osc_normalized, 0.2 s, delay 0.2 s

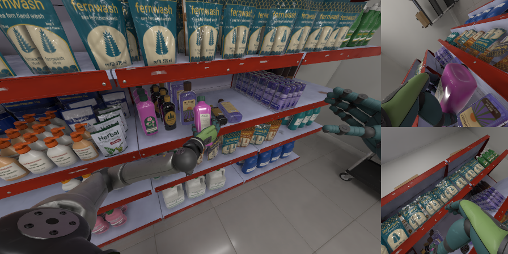R 497 -123 322, 13 99 8, 92 -15 35, 96, tips 15 -12 123, 21 106 124, 4 106 125, -13 107 122, -28 104 102. L 562 208 120, 80 60 -2, -60 80 4, 70, tips 17 -6 125, 22 -91 125, 5 -92 125, -12 -87 122, -28 -88 110. Camera 127 41 465, 70 37 -61, 47 -88 0

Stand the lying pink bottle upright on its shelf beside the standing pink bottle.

[0.000, 0.000, 0.000, 0.000, 0.000, 0.000, -1.00, 0.000, 0.000, 0.000, 0.000, 0.000, 0.000, 0.000, 0.000, 0.000, 0.000, 0.000, 0.000, 0.000, 0.000, 0.000, -0.173, 0.160, 0.005, 0.130, -0.149, 0.092, -0.16, 0.000, 0.000, 0.000, 0.000, 0.000, 0.000, 0.000, 0.000, 0.000, 0.000, 0.000, 0.000, 0.000, 0.000, 0.000]
